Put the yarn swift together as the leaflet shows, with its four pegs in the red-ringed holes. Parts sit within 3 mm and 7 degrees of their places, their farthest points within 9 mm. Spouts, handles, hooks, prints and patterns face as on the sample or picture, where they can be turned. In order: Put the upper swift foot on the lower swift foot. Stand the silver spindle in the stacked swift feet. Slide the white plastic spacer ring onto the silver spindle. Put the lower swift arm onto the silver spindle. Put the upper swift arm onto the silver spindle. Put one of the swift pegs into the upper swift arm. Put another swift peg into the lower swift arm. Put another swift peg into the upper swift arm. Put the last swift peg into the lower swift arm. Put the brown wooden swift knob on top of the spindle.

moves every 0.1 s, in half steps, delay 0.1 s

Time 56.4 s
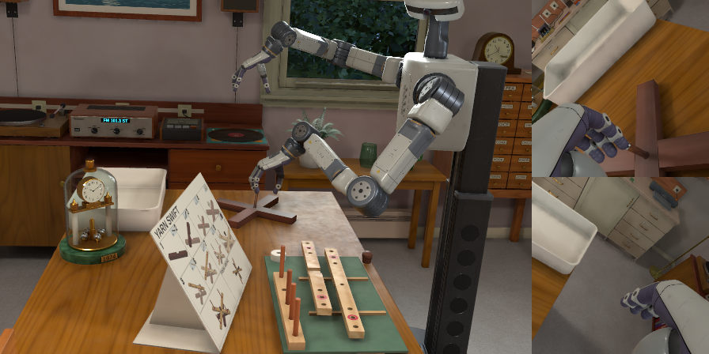C517 R494589805500600500400500503096t515488623i521606624m504606625r487607622l472604602e578561860 L511658730493600497600507498044t515482624i521424626m504424625r487423621l473421609e582637664

L497516497
L496520496
L496526496
L499532496
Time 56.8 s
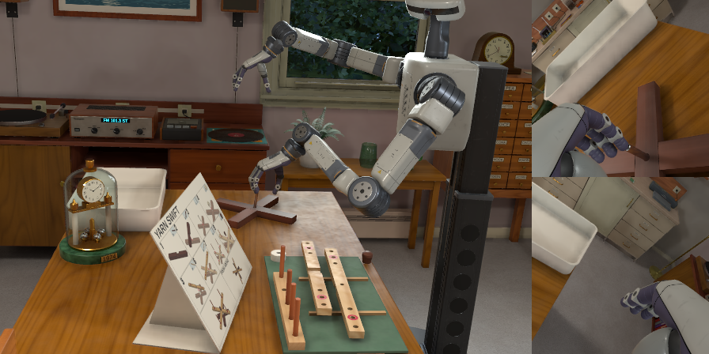C517 R494589805500600500400500503096t515488623i521606624m504606625r487607622l472604602e578561860 L511658730492600498600508498043t515482624i521426625m504424625r487423621l473421609e582638664

L503536494i500497501
L503536494
Li500497501
Li500497501
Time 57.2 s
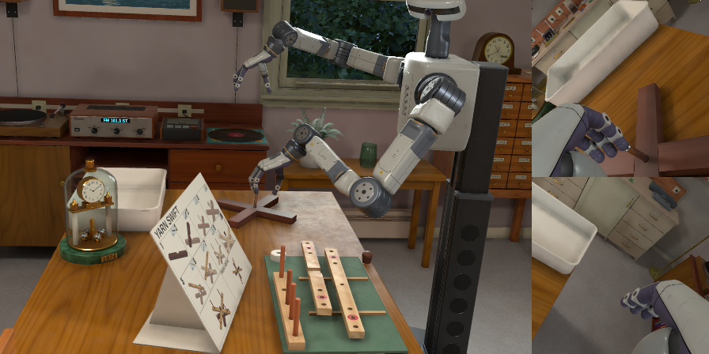C517 R495589805500600500400500503096t515488623i521606624m504606625r487607622l472604602e578561860 L511658730490599499599510498043t515482624i521425624m504424625r487423621l473421609e583638663

hold
Li500497502
hold
hold
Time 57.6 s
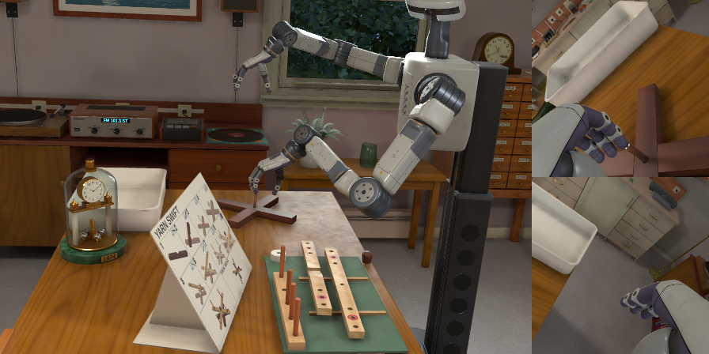C517 R495589805500600500400500503096t515488623i521606624m504606625r487607622l472604602e578561860 L511658730489599499599511497045t515482624i521421625m504424625r487423621l473421609e583638663

hold
L503536491i499504501
L504538490i499505501
L504542487i499507500
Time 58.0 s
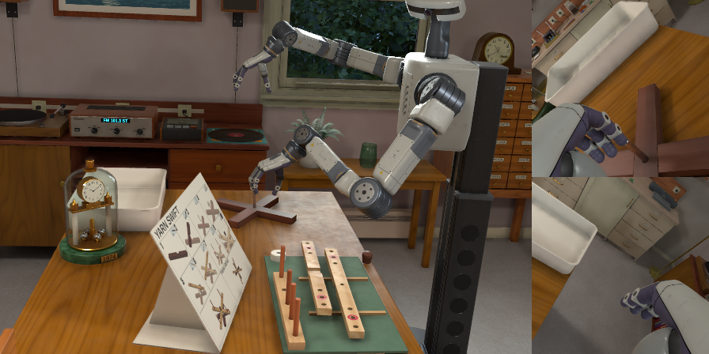C517 R495589805500600500400500503096t515488623i521606624m504606625r487607622l472604602e578561860 L511658730489599499599511497046t515483624i521418626m504424625r487423621l473421609e584638663

L504544487i499509500
L503544489i499511500
Li499512500
Li499514499
Li499515499
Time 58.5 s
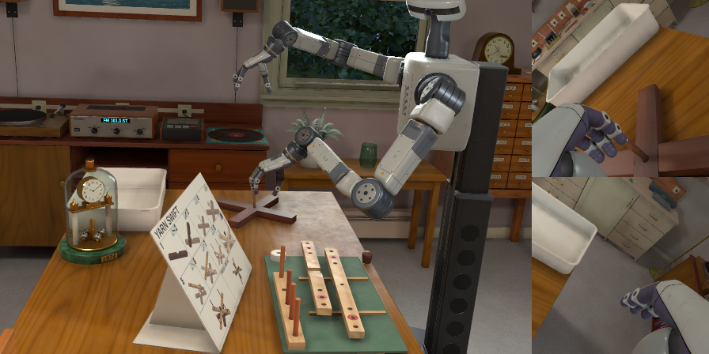C517 R495589805500600500400500503096t515488623i521606624m504606625r487607622l472604602e578561860 L511659730487599499599513497047t515483624i522417626m504424625r487423621l473421609e585639662

Li499516498
L503538491i499517498
L503532491i498517498
L501526493i498516499
L501522493
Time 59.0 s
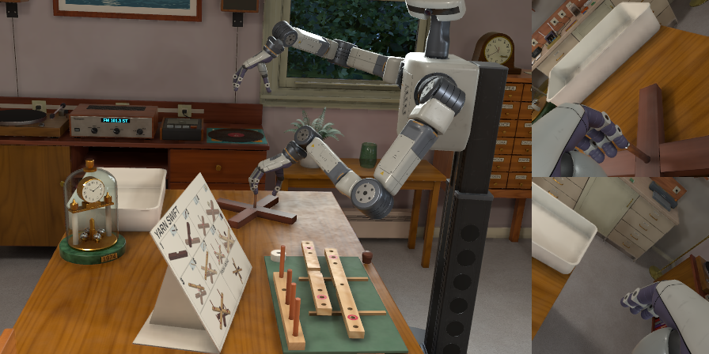C517 R495589805500600500400500503096t515488623i521606624m504606625r487607622l472604602e578561860 L510658729488599499599512498043t515483624i521424625m504424625r487423621l473421609e584638662

L503518494i500508500
L499506499i501499501
Li501491501
L500494500i501488501
